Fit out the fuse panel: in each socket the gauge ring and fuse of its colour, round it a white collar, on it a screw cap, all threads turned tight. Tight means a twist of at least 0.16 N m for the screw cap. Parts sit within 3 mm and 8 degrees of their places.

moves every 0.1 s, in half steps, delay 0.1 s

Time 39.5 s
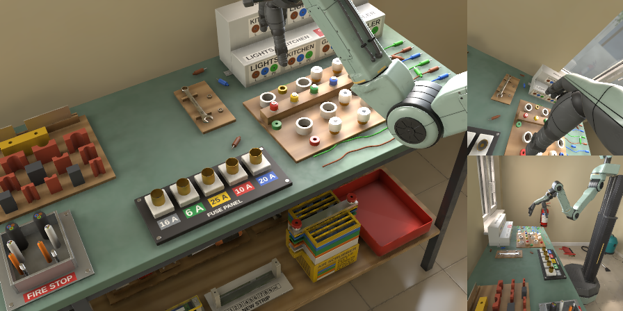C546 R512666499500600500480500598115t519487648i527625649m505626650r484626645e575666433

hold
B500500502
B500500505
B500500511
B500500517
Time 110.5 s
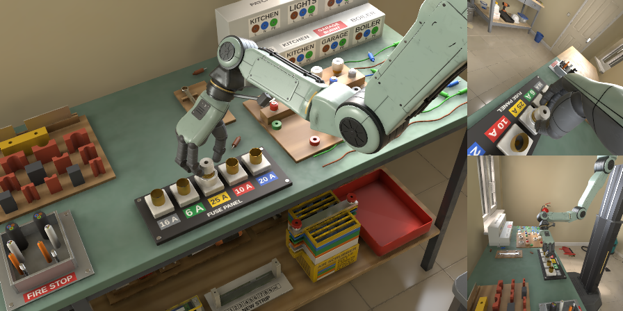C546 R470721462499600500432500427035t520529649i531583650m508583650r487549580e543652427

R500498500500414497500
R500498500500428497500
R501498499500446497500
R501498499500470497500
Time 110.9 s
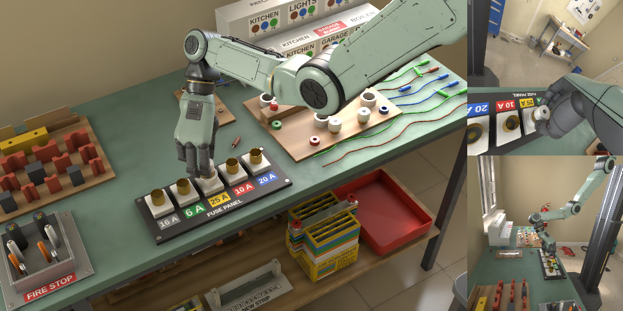C546 R470721462499600500484500401035t520529649i531583650m508583650r487549580e529641436

hold
hold
R501500499500500500500
hold
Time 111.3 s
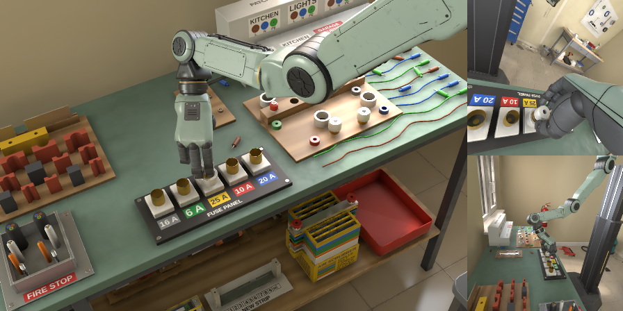C546 R470721462500600500493500400035t520529649i531583650m508583650r487549580e527640437

hold
Rt500502500i500497500m500499500
Rt500505500i500494500m500496500
R500500500500502500500t500505500i500494500m500496500
R500500500500506500500t500501500i500494500m500496500
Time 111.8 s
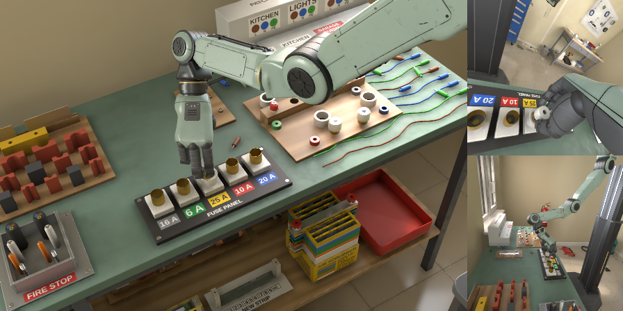C546 R470721462500600500493500400030t520531649i531579650m508581650r487549580e528640437

R500500500500520500500t500499500i500499499m500495500
R501502501500540500500t500502499i499497499m500499500
R501502501500564500500t501511498i499494499m500498499r500500498
R501502501501582501500t502518496i498491498m500494497r500500496
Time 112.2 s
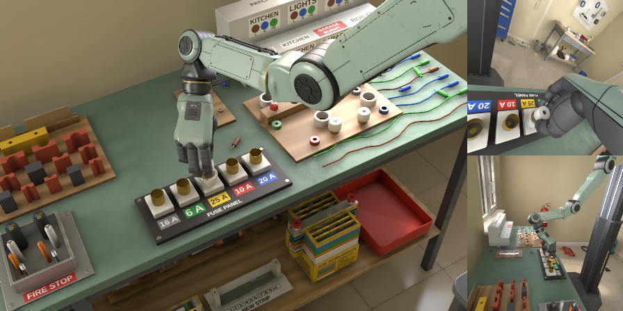C546 R470721462500600500470500404028t519531649i531578650m508579650r487549580e535647433

R501500501501588501500t502521494i498489496m499491496
R500500500500588500500i498488496r500500496
R500500500501586501500t503519495r500500497
R500500500501582501500r500500497
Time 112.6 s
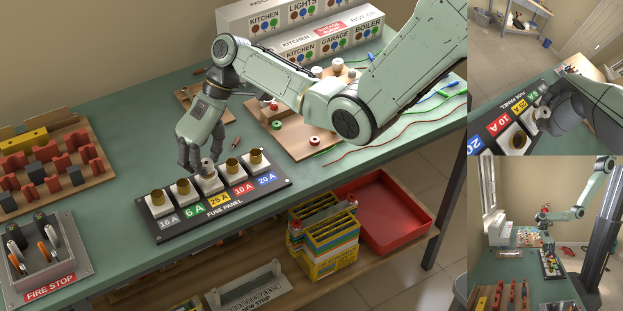C546 R470721462501600499418500443024t518534648i531577650m507578649r487549575e551657418

R500500500501578501500r500501497
R500500500501572501500
R500500500501566501500m500492497r500501497
R499500501501562501500
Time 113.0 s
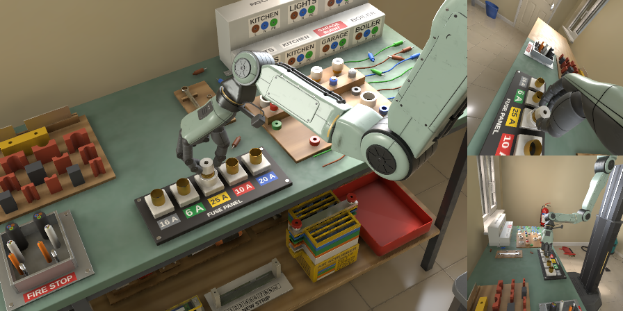C546 R470721462500600500400500497024t519534648i531577650m507578649r487550571e562662406

R500500500500558500500r500501497
R500500500500554500500
R499500501501552501500
R500500500503550500500
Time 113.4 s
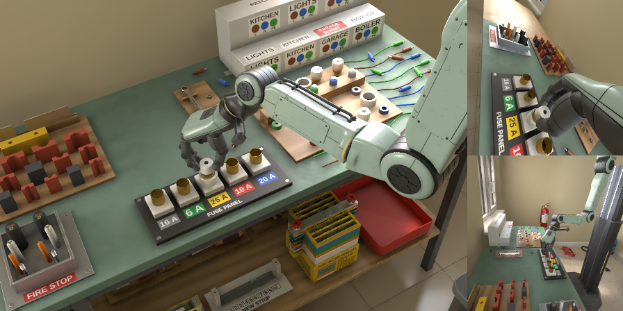C546 R470721462500600499408500540024t519534648i531577650m508578649r487551568e567663399

R500500500501550499500
R500500500500550500500
R501500501500550500500
R501500501500552500500
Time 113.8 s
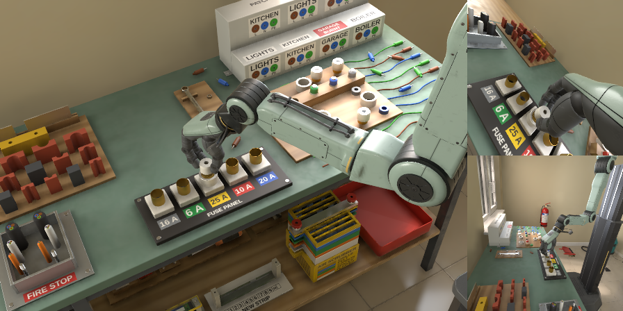C546 R470721462500600500430500571024t519534648i531577650m508578649r487551568e567663397

R500500500500554500500
R500500500500554500500
R500500500500556500500
R500500500501562499500
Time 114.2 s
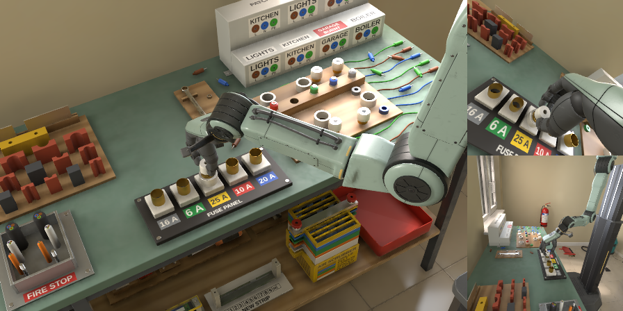C546 R470721462499600500464500593024t519534648i531577650m508578649r487551568e562663398

R500500500500566497500
R500500500499570499500
R501500501500576500500t504519495r500501499
R500500500500580500500
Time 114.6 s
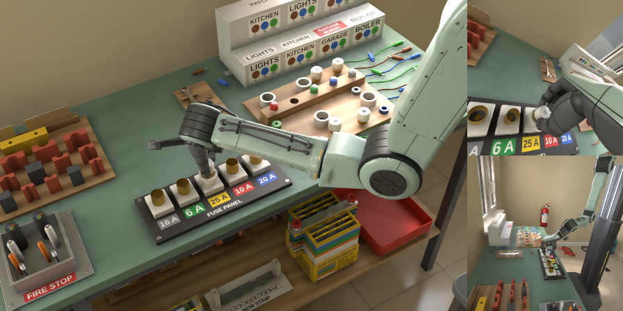C546 R470722462500600500516500599024t519534648i531577650m508578649r487551568e549660402

R500500500499582499500
R499500501499584499500
R499500501499584499500
R500500500499572499500
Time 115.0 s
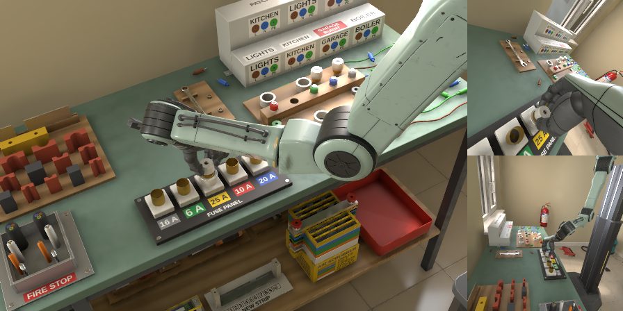C546 R470722462499600500571500570024t519534648i531577650m508578649r487552567e529651409

R500500500499554499500
R500498500500530500500
R500500500500510500500t504517495i498490497m500493497
Rt503513497i498492498m500495498
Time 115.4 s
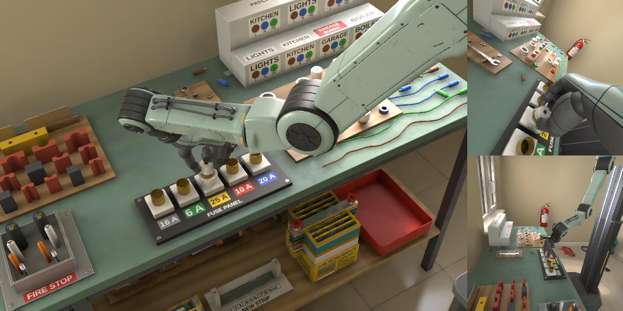C546 R470722462500600500591500542024t519534648i531577650m508578649r487552567e522646413

hold
Rt502511497i499493498m500496498
Rt501504499i500497499m500498499
Rt500499500i501500500m500499500
R500500500500502500500i500501500m500501500
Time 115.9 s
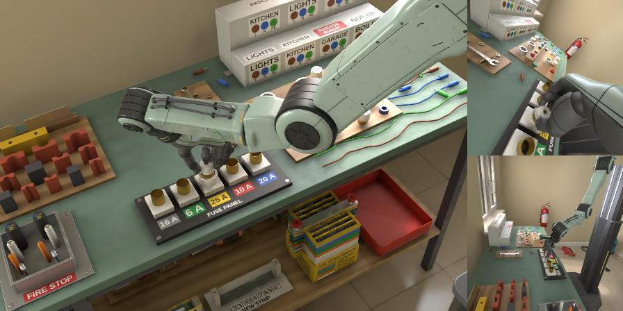C546 R470722462500600500591500542026t519533648i532578650m508578649r487552567e522646413

R500500500500500500500
R500500500500484500500t500499500i499501500m500501500
R500500500500462500500t500498500i500502500m500503500
R500500500500440500500t500496500i500504500m500504500
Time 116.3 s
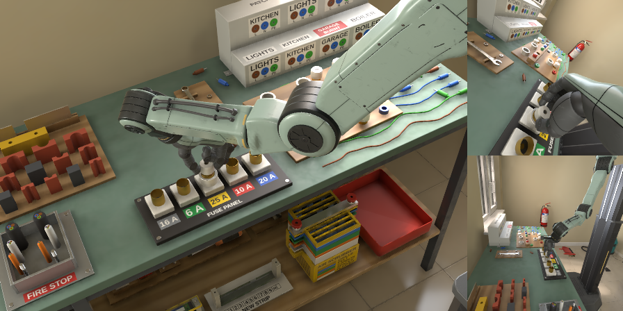C546 R470722462500600500584500554030t519531649i531580650m508581649r487552567e525649411

R501500499500424500500t500497500i500502500
R503500500500416500500t500499500i500502500m500501500r500499504
R503500500501414501500r500498506
R501500499501416501500r500499506
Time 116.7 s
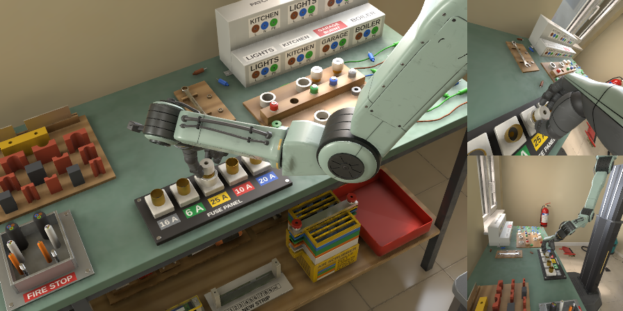C546 R470722462501600499538500593035t519529649i531583650m508583649r487550571e543658404

R500500500501420501500r500499507
R500500500500424503500i499500500r500499506
R500500500500430503500r500499505
R500500500500436503500
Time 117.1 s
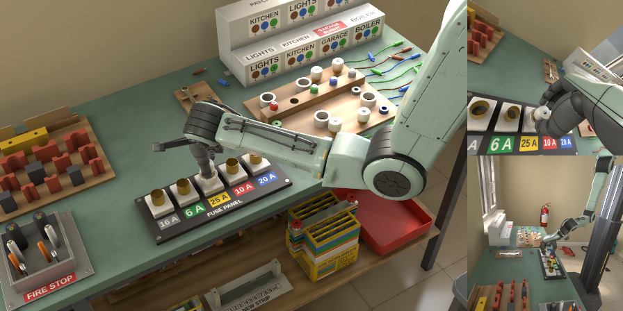C546 R470722462501600500481500598035t519529649i531583650m508583649r487549578e559662399

R500500500500438503500
R501500501501442501500
R501500501500446500500
R500500500499446501500
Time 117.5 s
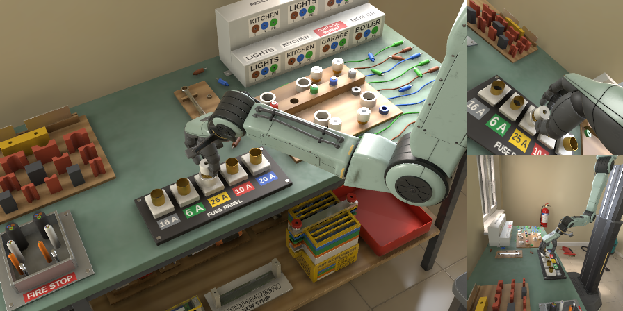C546 R470722462501600500440500580035t519529649i530583650m508583649r487549579e566663397

R499500501499448501500
R501500501499448501500
R500500500499448501500
R500500500501450501500
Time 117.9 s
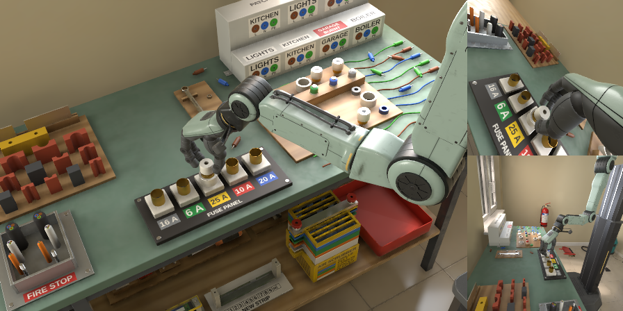C546 R470721462500600500413500550035t519529649i530583650m508583649r487549579e567663399

R501500501500450500500
R501500501500446500500
R499500501500444500500
R499500501499440499500
